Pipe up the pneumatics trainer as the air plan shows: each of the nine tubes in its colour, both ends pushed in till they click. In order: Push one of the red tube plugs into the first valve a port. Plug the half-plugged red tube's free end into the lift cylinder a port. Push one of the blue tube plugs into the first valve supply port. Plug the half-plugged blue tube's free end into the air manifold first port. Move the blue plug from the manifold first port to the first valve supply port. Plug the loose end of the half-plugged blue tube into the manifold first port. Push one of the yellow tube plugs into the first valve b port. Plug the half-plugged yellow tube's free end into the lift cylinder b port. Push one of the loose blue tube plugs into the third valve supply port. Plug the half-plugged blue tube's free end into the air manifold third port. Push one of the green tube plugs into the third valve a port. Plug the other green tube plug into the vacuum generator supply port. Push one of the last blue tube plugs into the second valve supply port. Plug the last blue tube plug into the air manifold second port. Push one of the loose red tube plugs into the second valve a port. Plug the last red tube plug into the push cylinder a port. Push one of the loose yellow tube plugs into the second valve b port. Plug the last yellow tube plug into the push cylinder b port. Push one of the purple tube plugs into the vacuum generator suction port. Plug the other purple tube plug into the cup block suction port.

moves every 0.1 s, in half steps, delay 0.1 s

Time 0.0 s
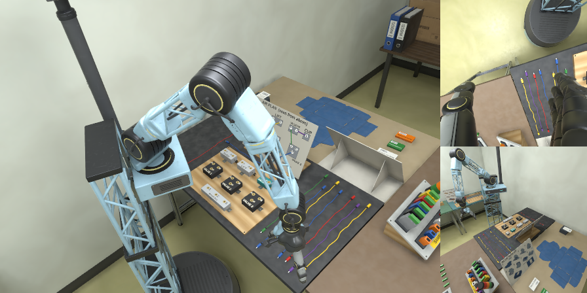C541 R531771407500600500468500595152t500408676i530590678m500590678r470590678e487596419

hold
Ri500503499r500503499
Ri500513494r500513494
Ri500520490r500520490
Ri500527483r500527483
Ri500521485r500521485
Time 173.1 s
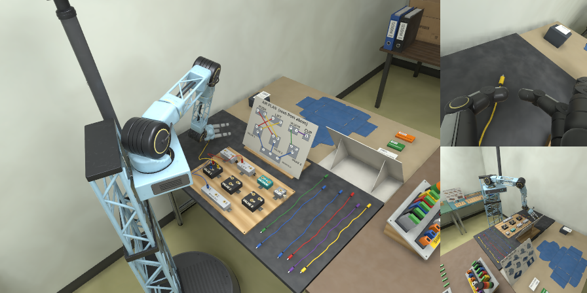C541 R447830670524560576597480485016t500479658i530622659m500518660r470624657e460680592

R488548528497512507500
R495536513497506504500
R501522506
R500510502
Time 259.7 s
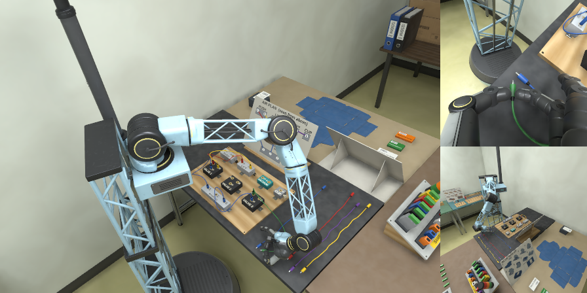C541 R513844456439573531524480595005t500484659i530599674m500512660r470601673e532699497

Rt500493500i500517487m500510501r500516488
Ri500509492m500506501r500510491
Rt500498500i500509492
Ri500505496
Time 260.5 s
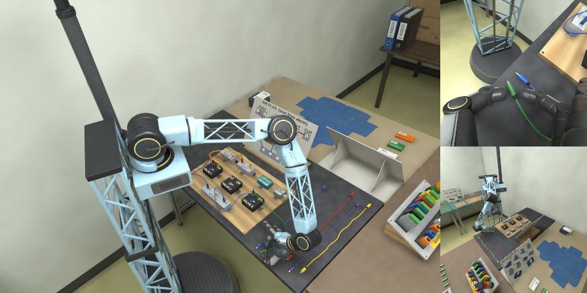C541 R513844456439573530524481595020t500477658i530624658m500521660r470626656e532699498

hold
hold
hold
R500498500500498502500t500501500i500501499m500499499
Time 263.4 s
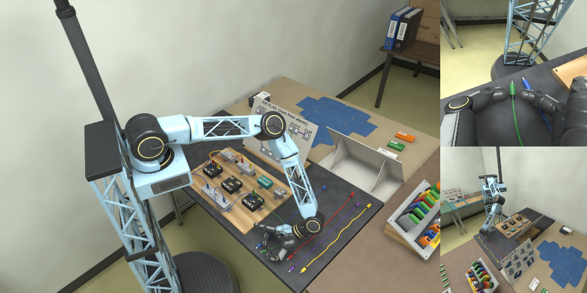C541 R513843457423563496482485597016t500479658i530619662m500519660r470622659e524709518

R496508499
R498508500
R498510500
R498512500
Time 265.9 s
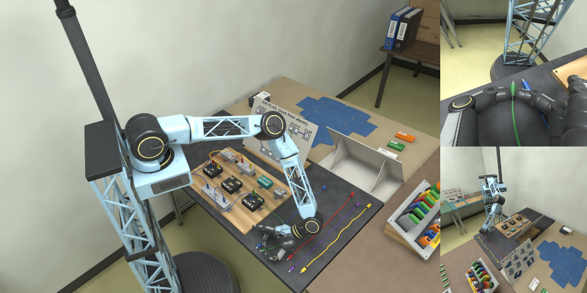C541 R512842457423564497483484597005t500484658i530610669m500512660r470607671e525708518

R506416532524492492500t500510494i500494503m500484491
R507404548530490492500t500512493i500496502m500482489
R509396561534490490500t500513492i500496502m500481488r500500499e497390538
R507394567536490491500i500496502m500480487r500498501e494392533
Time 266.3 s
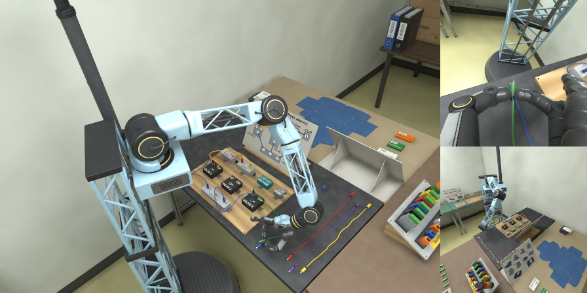C541 R513827463427568503476471593004t500484658i530602673m500512660r470607671e527689522

R509400579543486490500r500496502
R511408588549484487500i500497501r500494503
R512426598556482486500
R512440608560480485500i500497501r500495502
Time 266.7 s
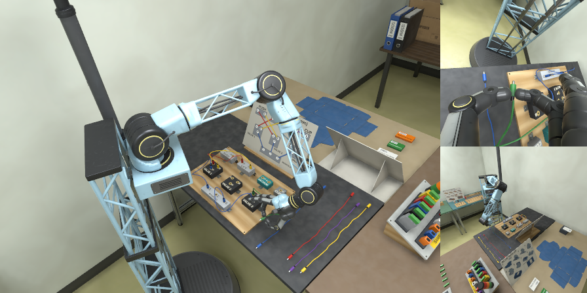C541 R515804482433572519462445574005t500484658i530597675m500512660r470602673e525659525

R512458614564478486500r500495502
R514472619566476484500r500495502
R513488621565478482500
R513498623563480478500
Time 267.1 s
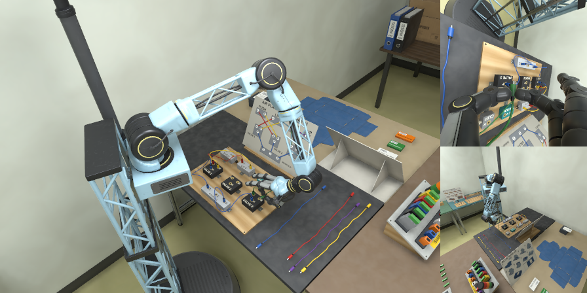C541 R517796503436568536446427542005t500484658i530595676m500512660r470597675e525649520

R509508624561480471500
R509516624556480462500
R507526622550482453500
R506536617541484447500
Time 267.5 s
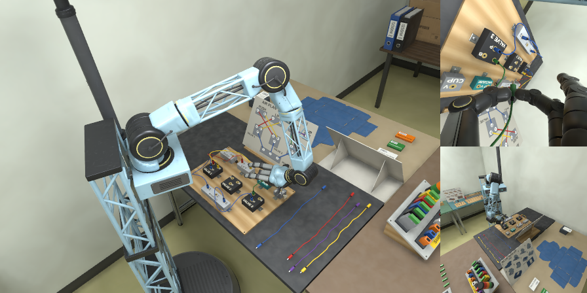C541 R519797529441561553428431500005t500484658i530595676m500512660r470595676e527647514

R503552609532486441500
R503566600524486439500
R500576584517488444500
R501578569511490451500
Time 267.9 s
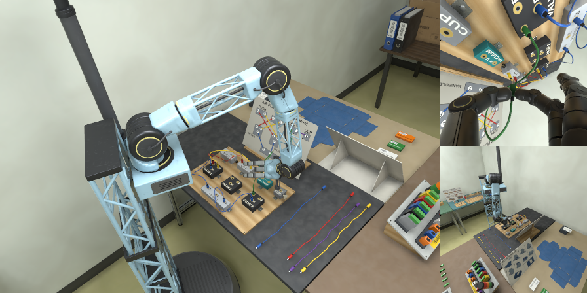C541 R520808552459567562409466476005t500484658i530595676m500512660r470595676e528648514

R499574547507492463500
R500566531503494474500t500514492m500479487
R501550515501498484500
R499532506502500492500
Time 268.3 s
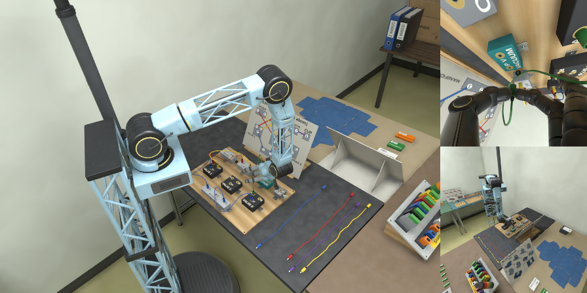C541 R521822563473572564406493468004t500484659i530595676m500512660r470595676e529658514

R500516500
Rt500511493i500499501m500483490r500498501
Rt500508495i500497501m500488493r500497501
Ri500498500m500489494r500498501
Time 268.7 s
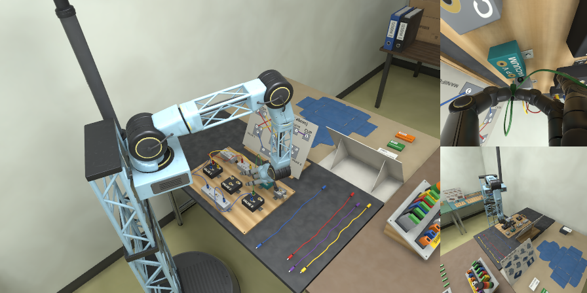C541 R521827564475572564405496468004t500484659i530594677m500512661r470594676e530662513

Rt500507496i500499500
Ri500502499r500501500
R500500500500500498500
R502502498503500494500
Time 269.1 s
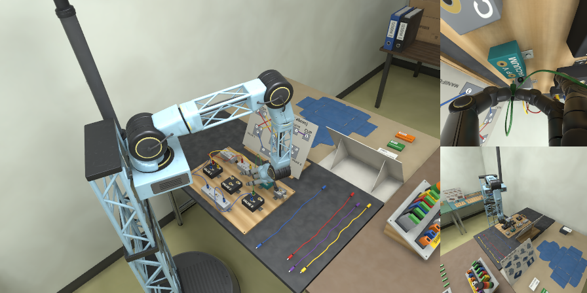C541 R521827564475572564405496468004t500484659i530593677m500512661r470593677e530662513

R504506499503500493500
R502508498503500493500
R502508500503500494500
R500508500
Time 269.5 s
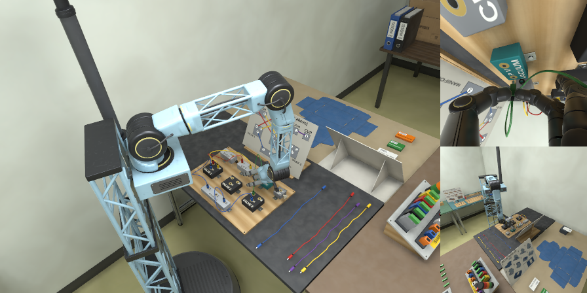C541 R521828563479572566405502468004t500484659i530594676m500512661r470594677e531664511

R500510500
R500512500t500508495m500488493
R500512500t500509494m500486492r500501500
Rt500511493m500484490
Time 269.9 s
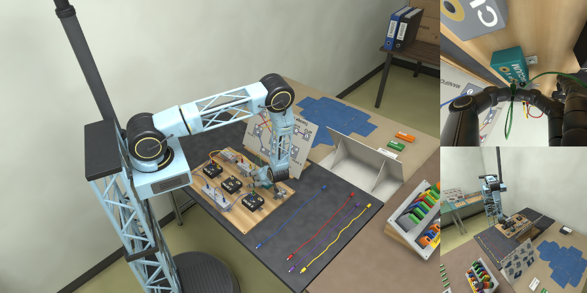C541 R522830563479572566405502468004t500484659i530594676m500512661r470594677e531666511

R500506500t500512493m500482489
Rt500513492m500480488
R500506500t500514491m500478486
R500506500
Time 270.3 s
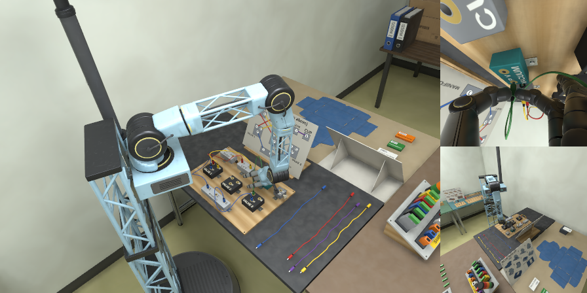C541 R522831564479572566405502468004t500484659i530594676m500512661r470595677e531666511

R500508500
R500510500
R500512500
hold
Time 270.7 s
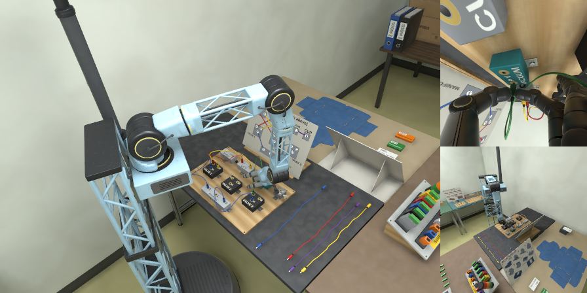C541 R522831564479572566405502468005t500484659i530594676m500512660r470595677e531667511

hold
hold
hold
R500502500i500501500r500500499
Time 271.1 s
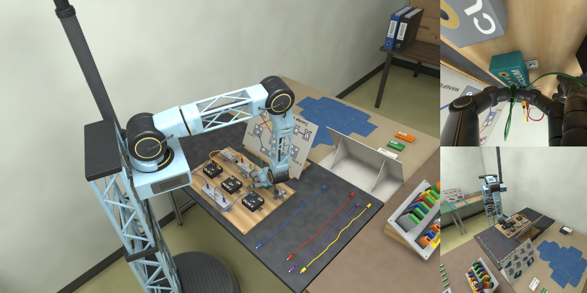C541 R522832563479572566405502468004t500484659i530594676m500512660r470595677e531667511

R500500500t500510493i500508496m500484491r500508496
R500498500t500503497i500520489m500496497r500520488
R500496500t500497499i500522487m500504500r500522486
R498496502i500521485m500506500r500519486
R497498506498500500500t500496499i500517486m500506500r500512491
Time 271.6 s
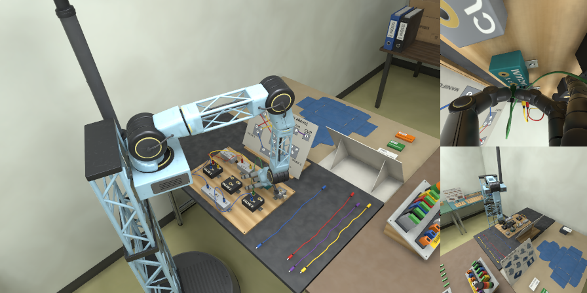C541 R522832564479572566405502468006t500483658i530614665m500513660r470614665e531667511

R497500507496500501500t500498500i500514488m500503500
R496500509496500501500i500510491r500504497
R495500507496500501500
R495500505496500501500i500501499
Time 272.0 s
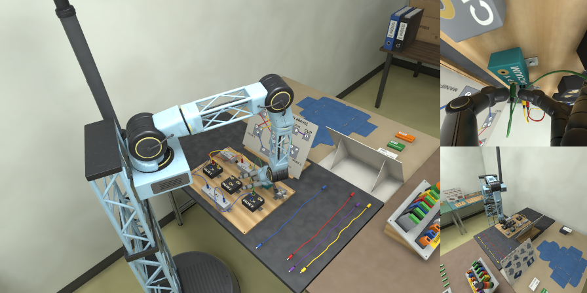C541 R521832565479573565405501468013t500480658i530630652m500517660r470624658e530666513

Ri500499500
Ri500498502
Rt500501500i500498502
Ri500498502
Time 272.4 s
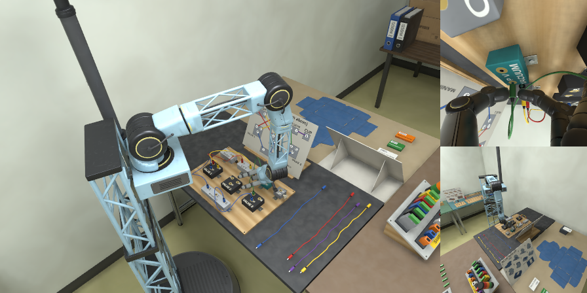C541 R520832566479574564405500468014t500480658i530629653m500517660r470625657e530665515

Ri500497503
Ri500497503m500498500
Rm500495500
hold
